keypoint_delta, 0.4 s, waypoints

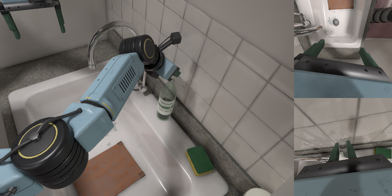R 119 453 513, 59 68 44, 61 -1 -80, 23. L -283 339 527, 0 100 0, -93 1 -36, 110. Camera 709, 5 76 65, 100 -7 0

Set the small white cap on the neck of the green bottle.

R502510502503500496496500505 L500500500
